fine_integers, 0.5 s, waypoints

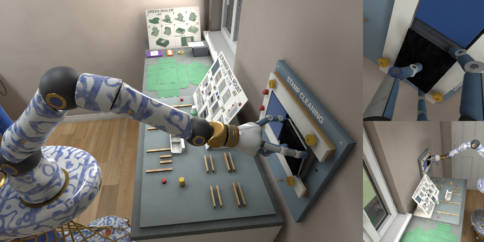R 829 -79 323, 97 -6 -25, 25 -2 97, 82, tips 0 -12 146, 61 28 148, -62 29 148. Base. Camera 528 -475 801, 3 74 -67, 100 -8 -4
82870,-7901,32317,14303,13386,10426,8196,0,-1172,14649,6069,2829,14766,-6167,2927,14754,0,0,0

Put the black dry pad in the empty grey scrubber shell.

83216,-8243,32393,14073,13751,10703,6702,0,-1235,14685,3918,2431,14907,-3958,2480,14923,-1,-5,1
